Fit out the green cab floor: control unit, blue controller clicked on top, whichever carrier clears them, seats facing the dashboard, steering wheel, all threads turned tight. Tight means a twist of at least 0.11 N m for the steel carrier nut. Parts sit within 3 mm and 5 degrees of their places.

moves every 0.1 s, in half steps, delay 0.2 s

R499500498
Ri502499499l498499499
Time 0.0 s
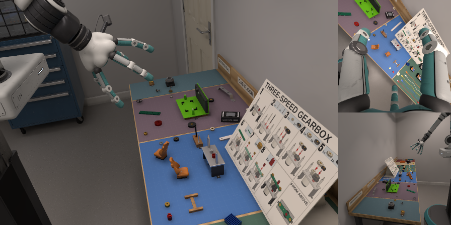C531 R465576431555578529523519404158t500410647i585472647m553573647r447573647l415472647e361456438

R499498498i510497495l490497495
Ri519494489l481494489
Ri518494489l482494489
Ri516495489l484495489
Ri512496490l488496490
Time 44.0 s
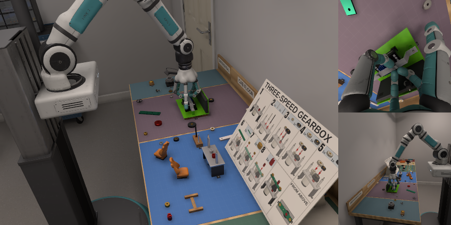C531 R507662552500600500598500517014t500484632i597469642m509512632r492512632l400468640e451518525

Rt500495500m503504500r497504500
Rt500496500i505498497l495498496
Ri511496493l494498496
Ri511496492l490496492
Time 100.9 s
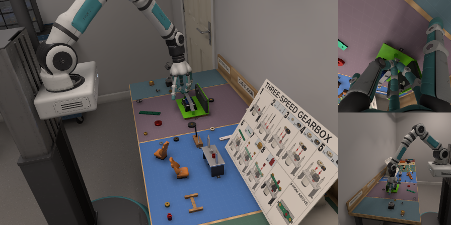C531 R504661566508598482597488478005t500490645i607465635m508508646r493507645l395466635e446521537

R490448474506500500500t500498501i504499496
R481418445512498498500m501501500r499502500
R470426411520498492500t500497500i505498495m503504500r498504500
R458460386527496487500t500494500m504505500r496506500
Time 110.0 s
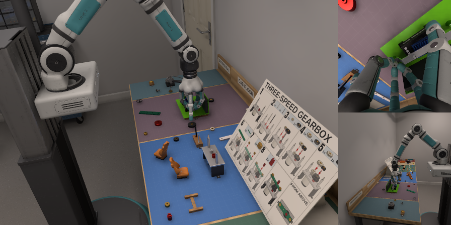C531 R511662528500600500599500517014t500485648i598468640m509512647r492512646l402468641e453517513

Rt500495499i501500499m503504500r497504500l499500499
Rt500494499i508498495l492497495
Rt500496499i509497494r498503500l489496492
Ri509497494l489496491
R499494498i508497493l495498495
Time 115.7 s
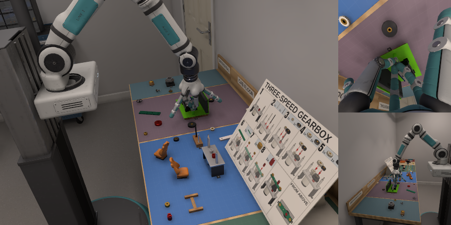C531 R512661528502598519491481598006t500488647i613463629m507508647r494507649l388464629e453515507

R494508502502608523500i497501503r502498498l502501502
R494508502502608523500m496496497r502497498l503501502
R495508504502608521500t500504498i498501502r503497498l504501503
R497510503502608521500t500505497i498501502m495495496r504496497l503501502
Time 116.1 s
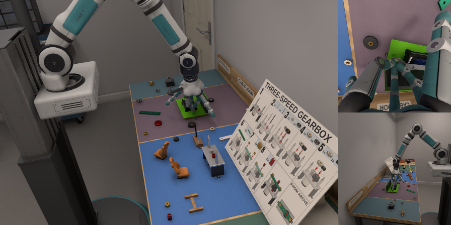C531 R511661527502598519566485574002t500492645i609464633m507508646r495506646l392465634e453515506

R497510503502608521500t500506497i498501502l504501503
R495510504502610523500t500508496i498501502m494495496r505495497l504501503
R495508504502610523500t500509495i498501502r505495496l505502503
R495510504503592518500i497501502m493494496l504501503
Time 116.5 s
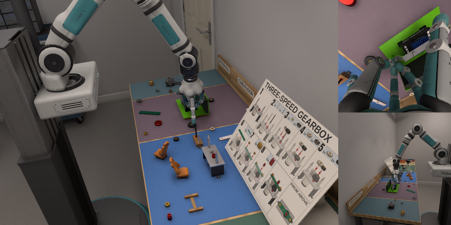C531 R511661527502598518600497505001t500491646i607465635m507506645r495505645l397466637e453515507

R495510504502550510500t500511494m493494495r506494496l504501502
Rt500511493i498500502m492494495r507493495l504501502
R496510506501504502500t500512492i496501503m492493494
Rt500513492i495502503r508492494l504501502
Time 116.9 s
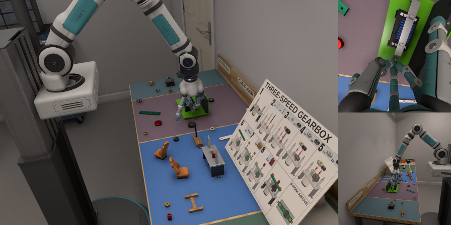C531 R511661527502598518589507455001t500491646i604467637m507505645r494505645l402468640e453515507

Rt500514491i498501502m491492493l504501502
R496506506t500513492i503499498m492493494l502501501
R495498504t500508495i507498495m495497496r505497497l494498497
R495492504501486497500t500500499i512496491m499503500r500503500l488496492
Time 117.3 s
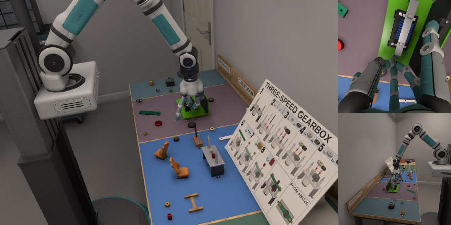C531 R511661527502598518589507454001t500491646i598468642m507505645r494505645l407469643e453515507

R497492503500448489500t500495501i508497493m501505501r498506501l484495489
R499494503500414483500r499505501l486496489
R497496499499398481500i504499496l490497492
R497498499499394481500i505499496
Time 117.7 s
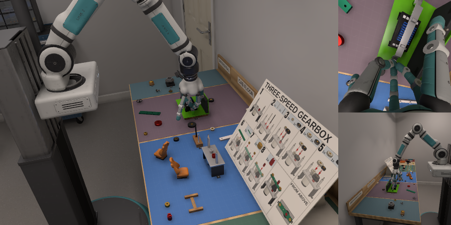C531 R511660528502598518598502478006t500490646i606466636m507508646r492509646l394465635e452514507

R497498499499394481500
R499500498498394479500i504499497
R499498496498394479500i504499496
R497498497498396479500i504499496
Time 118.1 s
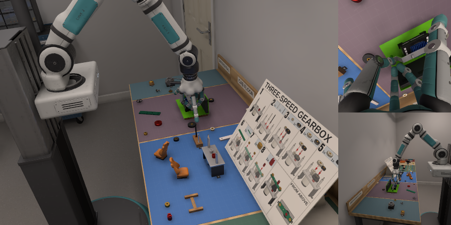C531 R511660528501598519578487562011t500486647i609465633m507510646r492511647l387463629e452514507

R499498498498396479500
R499500498498394479500
R499500498499394481500i501499499
R497498499499394481500
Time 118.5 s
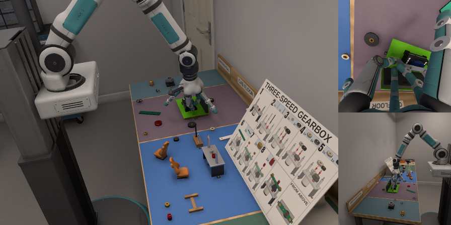C531 R511659528502598519519481596011t500486647i612464629m507510646r492511647l387463629e452514507

R497500499499402481500t500502500m499499500r501499500
R497508499499438487500t500505500m497496500r503496500
R499516498500484496500t500505500
R499512498501540508500t500505500m497496500r504496500
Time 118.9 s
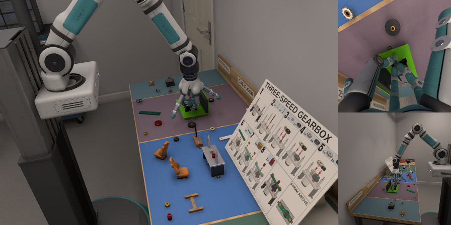C531 R511660528501598519445485582009t500488647i613463629m507510647r492510647l387463629e453515507

R496510500502584516500t500499500m500499499r505494501
R496512501502604521500t500502499m498496498r505494501
R496512501502608521500t500507496i497501503m494492495r506493494l503501503
R494512500502608523500t500506498i495502505m494494497r504495494l505502505
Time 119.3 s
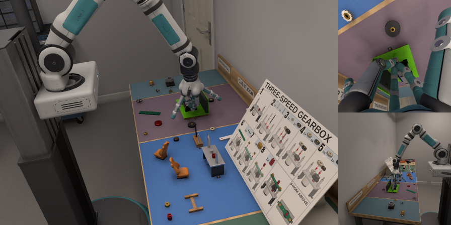C531 R512660528502598519491481598003t500492646i613463629m508509647r494507650l387463629e453515507

R494512500502608523500l506502505
R494512502502610523500t500506497m494494496r505495495
R495512504502610523500t500507496i498501502l503501502
R495512504502608521500t500508496i498501502m494493495r506495495l505501504
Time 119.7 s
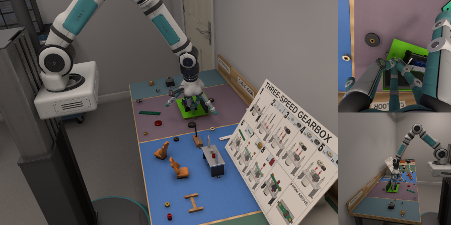C531 R512660527502598519558483580001t500493646i609465633m507508647r494505647l392465634e453515506

R496512506502608521500t500509495i498501502m494492494r507495495l505502504
R496512506502608523500i498500502m493492494r507495495l506502504
R498512505502608523500t500511494i498500502m493491494r508494495
R498510505502606521500t500511493r508494495l503501502
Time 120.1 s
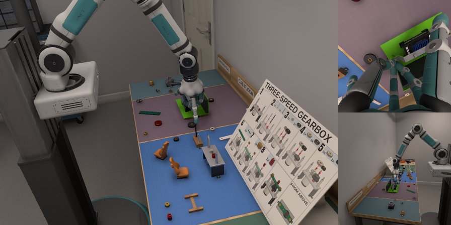C531 R511660527502598519600497504000t500492647i606466635m506507647r493504646l398467638e453515506

R496504506501572514500t500509494i500500499m494494495r507497496l499500500
R496496506502528506500t500502497i504499497m498500498r503502499l493497495
R498494505500474496500t500496499i508498493m502504500r500506500l489496491
R497494503501428487500t500494500m503505500r500506500l489496491
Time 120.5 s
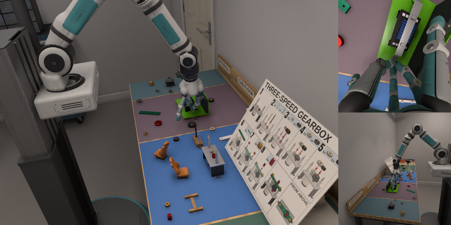C531 R511660527501598518589507455000t500492646i603466637m505506646r493504646l399467639e453515507

R496496501499404481500t500494502i507498494m502504501
R497498497498398479500i506498494
R499498496498394479500i504498496
R499498498499394481500i503499497
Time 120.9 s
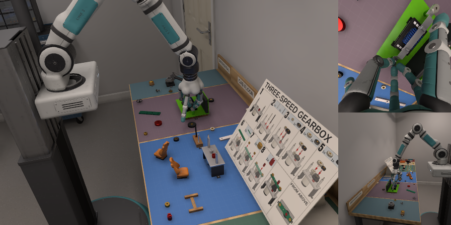C531 R511660528502598518598495517011t500486647i610465632m508510647r492510646l387463629e452514507

R499498498499394481500i503499497
R499500498498394479500
R499500498498394479500
R497498499498394479500
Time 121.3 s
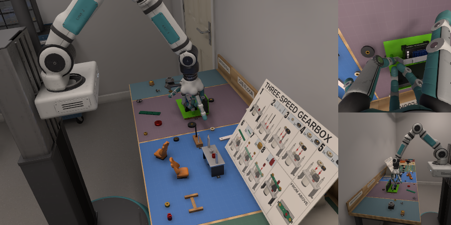C531 R511660528502598519556484581011t500486647i611464631m508511647r492511646l387463629e452515507

R497498499498394479500
R497498499499396481500
R497498499499396481500
R499504496500418483500t500504500i502499498m498497500r502498500
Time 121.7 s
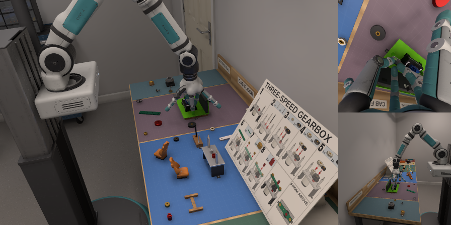C531 R511660528502598519489482598011t500486647i611464631m508511647r492511646l387463629e452515507

R499514496501460491500t500506500m497496500r503496500
R499514498501512502500m497496500
R497510499501564513500t500500499m499499499r503496499
R498508501501596519500t500508495m496494496r503496497
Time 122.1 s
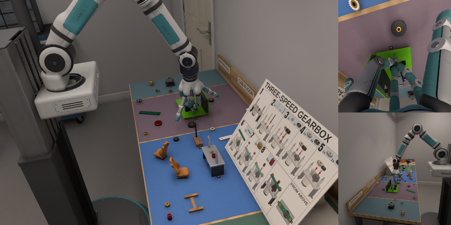C531 R511661528502598519445485582008t500488648i612464630m507510648r493509647l387463629e453515507

R498508501502608521500t500510494i498501502m495493495l502501502
R497506499502610521500i497501503m495494496l503501503
R496506500502608521500r502498499l504501503
R496506501502608521500i497501502l503501503
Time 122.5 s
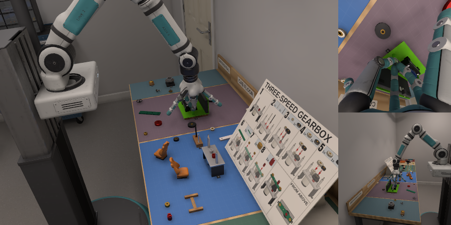C531 R511661528502598519522481596008t500487648i611464631m508509647r494508646l388464630e453516507

R496506501502608521500
R496506501502608521500i499500501m496496497r502497498l503501503
R498506501502608523500i496501503l501501501
R499506503502608523500
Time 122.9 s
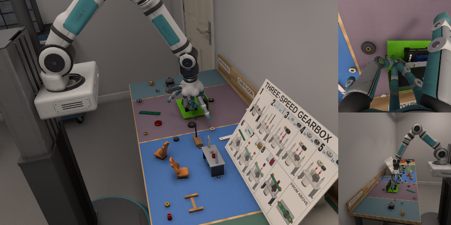C531 R511661527502598519585488551008t500487648i608465633m507509647r493508647l391464633e453515507

R499506503502608521500i498501502m496497498
R499506503502608521500i499501501m496498499
R499506503503592518500
R499506503502552510500i501500499
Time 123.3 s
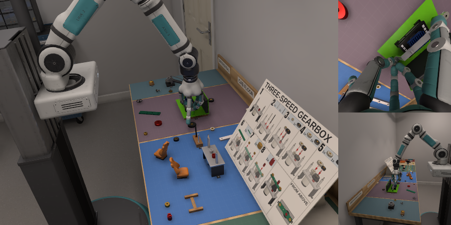C531 R511661528502598519597503475007t500488648i606466635m507508646r493508646l394466635e453515507

R498508501500518504500t500504498i500500499m496496497r504496497
Ri499500500
R496508501500502500500
Rm496498498r504496498
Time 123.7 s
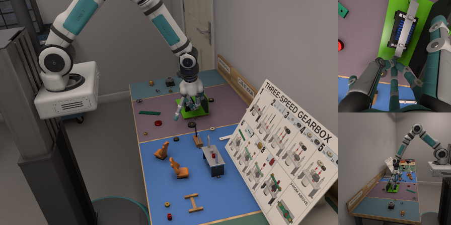C531 R511661528501598519589508454003t500492645i605466636m507507646r493508646l394466635e453516507

hold
R498504501t500502499m498499499r502498499l499499499
R498496501t500501500m499500500r501499500l499500500
R498490501501486497500t500499500m500501500r500500499
R498490501500448489500m501501500r500501500
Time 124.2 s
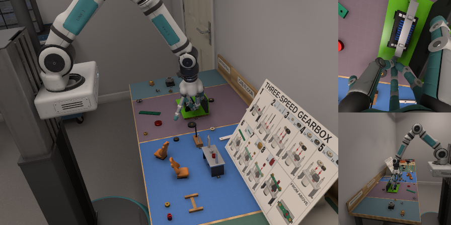C531 R511661528502598519589507454003t500492646i604466636m506506646r493508646l394466635e453515507

R497494499498414484500t500498500i501500500m501502500r500501499
R497498499499398481500t500496500i505498497m501503500r500502500l497499497
R497500499499394481500t500496501i506498495m501503501l495498496
R499500498498394479500i506498495m500503501l495498496
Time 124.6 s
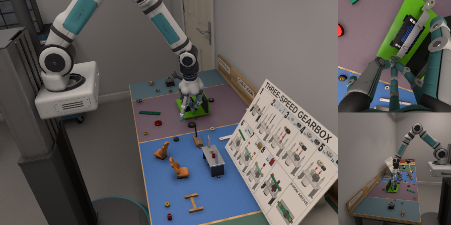C531 R511660528501598519600499497005t500491646i605466636m507507646r492509646l393466635e452515507

R499498498498396479500t500498501i504499496m500502501l496498497
R497498499498396479500i503499497
R497498499498394479500
R499498498498394479500l499499498
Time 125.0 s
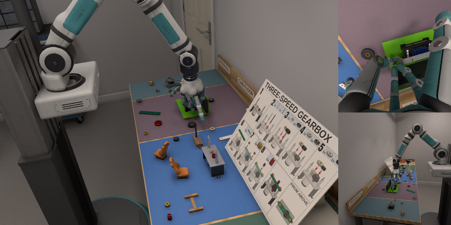C531 R511660528502598519564485575010t500487647i611464630m508510647r492510646l388464630e452515507

R499498496499394481500i501500499
R499498496499394481500l497499497
R497500499498394479500
R497500499498402479500t500502500m499499500r501499500l497499497
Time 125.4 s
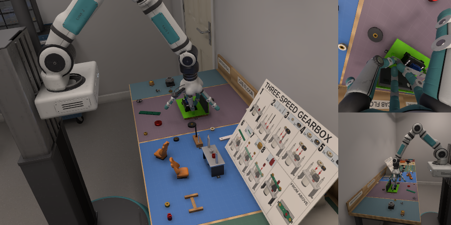C531 R511660528501598519499481598010t500487647i612464629m508510647r492510646l391464632e452515507

R497508499499438487500t500505500m497496500r503497500
R499516498501484497500t500505500
R499512498501540508500t500505500m496496500r503496500
R496512500502584516500t500504500m499499499r503496500
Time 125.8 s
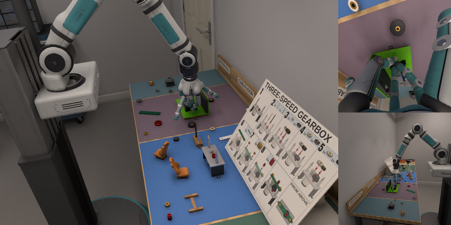C531 R511661528502598519445485582006t500491646i613464629m507510648r493509647l390464632e453515507

R496512501502604521500t500504500r504495501
R496512501502608523500t500501499m496496497r505495501
R494512502502608523500t500506496i498500502m493491495r505494495l499500499
R493512505502610521500t500506495i496501504m492491494r505494492l501501501
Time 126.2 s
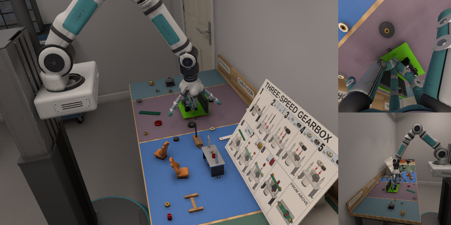C531 R512660527502598519501481598002t500494646i613464629m508509648r494507649l390464632e453515506

R493512505502610523500t500504497i495501504m494494496r504497494l502501501
R495512504502608523500t500505497i494502505
R496512506502608523500t500506497i494502505m495493496r505497497
R496512506502608521500t500507496i495502504m494492495r505496496l499500499
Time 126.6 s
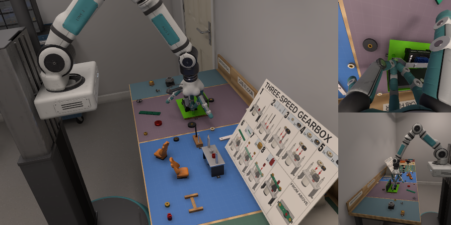C531 R511661527502598519573486567001t500493646i609464633m506508647r494505646l394466635e453515506

R498512505502608521500t500508496i495502504r506496496
R498512505502608521500t500510495i494502504m494492495l498499498
R497510503504606520500t500510494m494492494r508495495l496499497
R497504503503572514500t500508495i499500501m496494496r506497496
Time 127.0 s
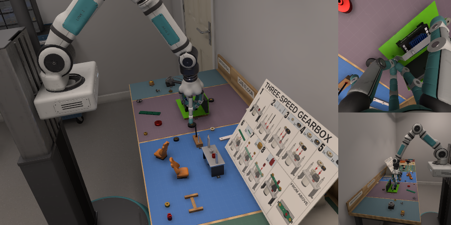C531 R511661527502598518600499494000t500492646i603467637m505507646r493504646l398467638e453515507

R497496503t500501498i507498495m499499499r503502499l496499497
R498492505500474496500t500496499i511496491m503504500r500506500l493497494
R497494503499428487500t500494500i511496491m503504500r500506500l493498494
R497496499499404481500t500494501l493498494
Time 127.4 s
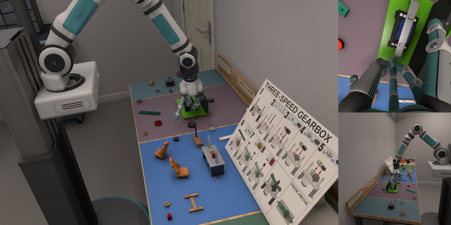C531 R511660528502598519590507458002t500493646i603466637m505506646r491506646l395466636e452515507

R499498498498398479500t500497501
R499498498498396479500i501500499l498499498
R497498499499394481500
R497498497499394481500
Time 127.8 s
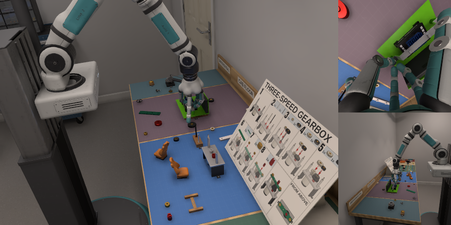C531 R511660528502598519596493526011t500487646i613463629m508510646r492511646l388464630e452515507

R499500496498394479500
R499500498498394479500
R497498499498394479500
R497498499498394479500
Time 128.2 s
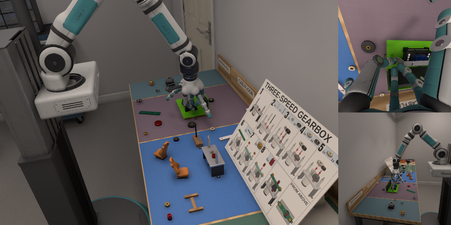C531 R511660528502598519547483587011t500486646i613463629m508510646r492511646l387463629e452515507

R497498499498394479500
R499498498498394479500
R499504498501418485500t500503500m498498500r502498500
R499514498500460494500t500505500m497497500r503497500
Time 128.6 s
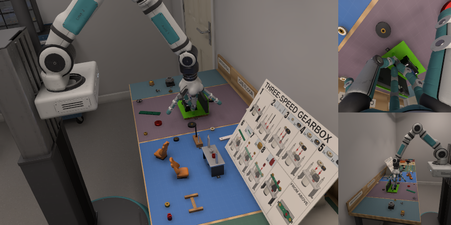C531 R511660528502598519459484590011t500486646i613463629m508510646r492511646l387463629e452514507

R497516497501514502500m497496500
R497508499501566513500t500499500m500499500r503496500
R498506501501598519500t500504498m499498499r501499499
R498506501502606521500t500509495i498501502m496494496r503496497l501501501
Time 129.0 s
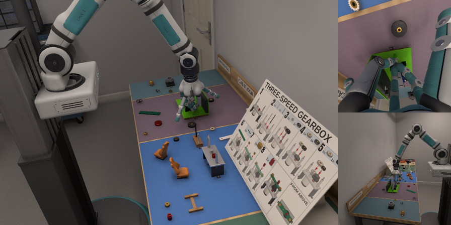C531 R511661528502598519455484588009t500487648i613463629m507510648r493509647l387463629e454516507

R497506499502608521500i495502504r503497497l503501502
R496504500502608521500i494502505r502498498l503501503
R496504500502608521500i495502504m496496497l504501504
R496506501502608521500i497501503l505502504
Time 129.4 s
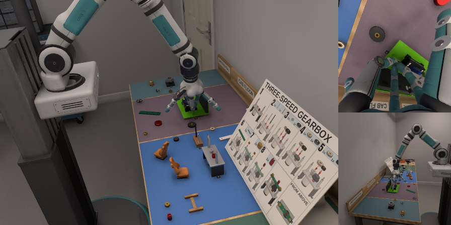C531 R511661528501598519531482593008t500487648i610464632m507509647r494508646l390464631e454516507

R498504501502610521500i497501503l503501502
R498504501502610521500
R498504501502608521500m496497498l502500501
R499504503502608521500
